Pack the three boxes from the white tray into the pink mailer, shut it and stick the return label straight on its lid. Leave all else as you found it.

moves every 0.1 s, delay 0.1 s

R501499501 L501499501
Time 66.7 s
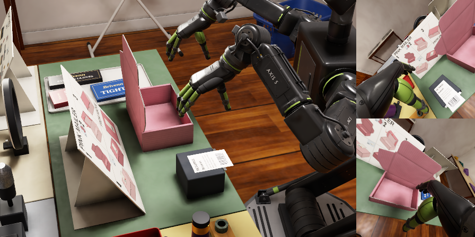C535 R509684595500600500400500496096t515488623i521606624m504606625r487607622l472604602e545654670 L518675508501600500600499505096t515512623i521394624m504394625r487393622l472396602e581663454

R501496501 L501496501
R501490501e500491500 L501489501e500491500
R501481501e500482500 L501481501e500482500
R501475501e500477500 L501475501e500477500
R501473501e500476499 L501473501e499477501
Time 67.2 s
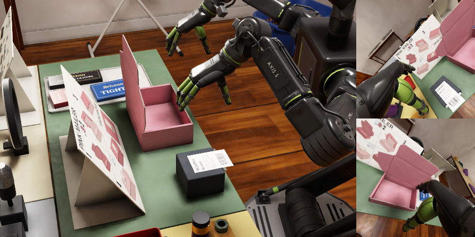C535 R509679596500600500400500496096t515488623i521606624m504606625r487607622l472604602e545650670 L518669508501600500600499505096t515512623i521394624m504394625r487393622l472396602e580659454

R501475500e500477499 L501474501e499477501
R501479500e500479500 L502478501e500479500
R502482501e500481501 L502482501e502481499
R502489501e500487502 L501488500e502486498
R501496501
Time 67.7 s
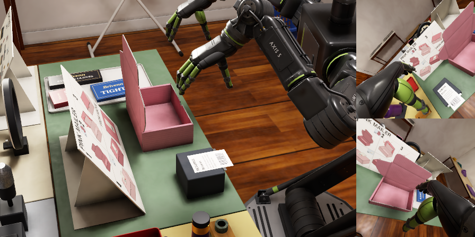C535 R509667595500600500400500496096t515488623i521606624m504606625r487607622l472604602e545638670 L518658508501600500600499505096t515512623i521394624m504394625r487393622l472396602e580647454

hold
hold
hold
hold
L503507496500501500500t500489501i500511501m500512500r500512500l500509504
L505517490500502500500t500492502i500504501m500502500r500506500l500504502
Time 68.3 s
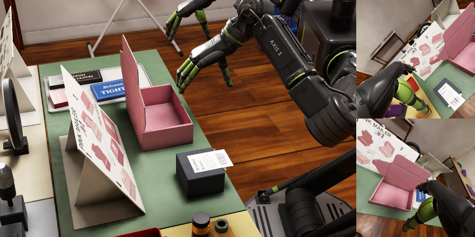C535 R509667595500600500400500496096t515488623i521606624m504606625r487607622l472604602e545637670 L518657508501600500600499505096t515512623i521394624m504394625r487393622l472396602e581645454

L507530480500504501500t500495501i500503500m500503500l500501500
L509540473499505501500t500498500i500501500m500501500r500504500l500503502
L510546469499506500500t500484501i500510501m500507500
L510548469500506500500t500498500i500504500m500504500r500504500
L510547470500506501500t500498500i500501500m500501500
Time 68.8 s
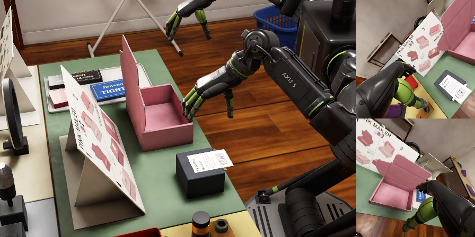C535 R509667595500600500400500496096t515488623i521606624m504606625r487607622l472604602e545637670 L522678494501600500600499496075t515496626i521407626m504404625r488405622l472404607e601658445

L510544472500505501500t500487500i500507501m500505500
L508534478500504501500t500498500i500502500m500502500
L505522486500503500500t500490500i500506500m500504500
L502509494t500511499i500495499m500499500
L501502499
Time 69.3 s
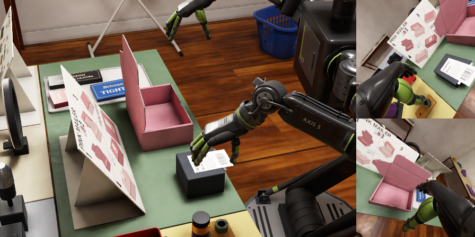C535 R509667595500600500400500496096t515488623i521606624m504606625r487607622l472604602e545637670 L526696483500600500599500488066t515490626i521411626m504407625r488405622l472405607e616662443

hold
Lt500504499
hold
hold
L501497502
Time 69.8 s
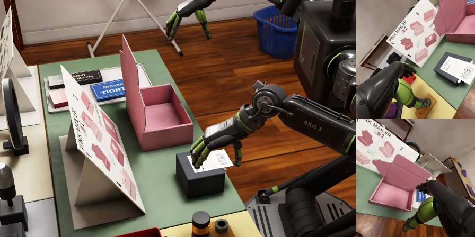C535 R509667595500600500400500496096t515488623i521606624m504606625r487607622l472604602e545637670 L526697482500600500599500488079t515501624i521406626m504406625r488405622l472405607e616662443

hold
hold
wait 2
R502500500499500499500
R504502498496500497500
R507504496494500495500
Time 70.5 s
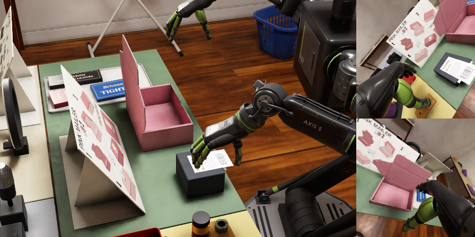C535 R509667595501600499400501495096t515488623i521606624m504606625r487607622l472604602e545637670 L526697482500600500599500488079t515501624i521406626m504406625r488405622l472405607e616662443

R509505494492500493500e501503504
R512506491490500491500e501504505
R515507488487501489500e501506505
R518506486485502486500e501508506
R521504485483503483500e501510507
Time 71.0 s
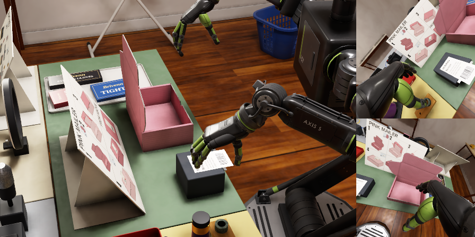C535 R516671589518596481402517495096t515488623i521606624m504606625r487607622l472604602e545640672 L526697483500600500599500488079t515501624i521406626m504406625r488405622l472405607e616662443

R523501484481503481500e502512509
R525498483479504478500e502513508
R526492482478506475500e503514510
R526486482477508473500e503514509
R524480484476509470500e505515512
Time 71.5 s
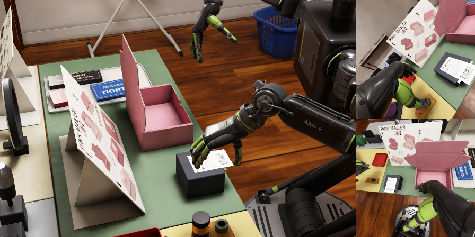C535 R530669578549568446415552490096t515488623i521606624m504606625r487607622l472604602e546646677 L526697483500600500599500488079t515501624i521406626m504406625r488405622l472405607e616662443

R521474486475510467500e506515512
R517467489474512464500e507516512
R511461493474513461500e508518513
R503457498475514458500e509517513
R494455504476514455500e510517513
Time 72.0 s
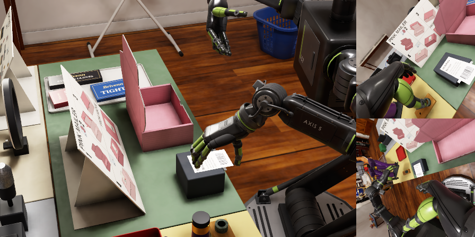C535 R539649570555497417460587470096t515488623i521606624m504606625r487607622l472604602e549655683 L526697482500600500599500488079t515501624i521406626m504406625r488405622l472405607e616662443

R484455510476514453500e511517513
R475458516476514451500e512516513
R466463523477513449500e513515514
R458471529477513447500e515515514
R453481534477512446500e514515511
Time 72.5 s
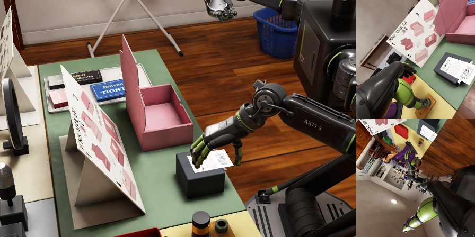C535 R524625577496434425526572435096t515488623i521606624m504606625r487607622l472604602e555662690 L526697483500600500599500488079t515501624i521406626m504406625r488405622l472405607e616661443

R450491538478511446500 L500497501
R449504541478510445500
R451515542478510445500
R455524541478510446500
R461531539479510448500
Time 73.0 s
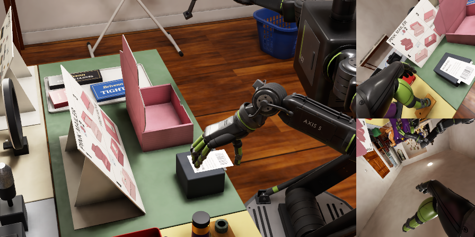C535 R491629602414464463544486411096t515488623i521606624m504606625r487607622l472604602e565671698 L526697483500600500599500488079t515501624i521406626m504406625r488405622l472405607e616662443

R467538536481511451500
R475542532483511452500e510506505
R484547527485510453500e508506504
R494552522489508455500e508505504
R502554518494508459500e506503503
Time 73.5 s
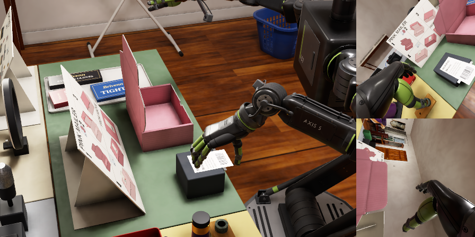C535 R479656619411541481491442419096t515488623i521606624m504606625r487607622l472604602e571673701 L526697483500600500599500488079t515501624i521406626m504406625r488405622l472405607e616662443

R509554514500506464500e504501502
R515551511505503468500e502500501
R520546509506501470500e500499500
R524541508507499472500
R527535507507497475500
